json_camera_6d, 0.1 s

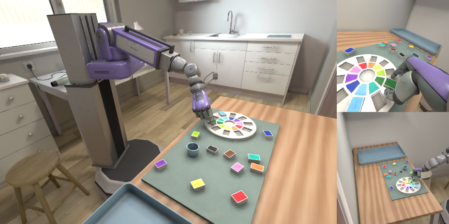R 189 33 756, 44 82 38, -19 49 -85, 13, tips 15 24 122, 16 70 123, 7 33 76, -8 29 70, -18 31 61. Base. Camera 1245, -6 -87 -48
{"arm": {"position": [0.189, 0.033, 0.756], "rotation": [0.881, -0.300, -0.366, -0.186, 0.492, -0.851], "gripper": 0.013, "thumb": [0.015, 0.024, 0.122], "index": [0.016, 0.070, 0.123], "middle": [0.007, 0.033, 0.076], "ring": [-0.008, 0.029, 0.070], "little": [-0.018, 0.031, 0.061]}, "base": [0.000, 0.000, 0.000]}

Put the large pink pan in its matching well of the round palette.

{"arm": {"position": [0.188, 0.026, 0.751], "rotation": [0.881, -0.300, -0.366, -0.186, 0.492, -0.851], "gripper": 0.015, "thumb": [0.016, 0.023, 0.122], "index": [0.015, 0.071, 0.123], "middle": [0.007, 0.034, 0.081], "ring": [-0.009, 0.031, 0.077], "little": [-0.018, 0.032, 0.070]}, "base": [0.000, 0.000, 0.000]}
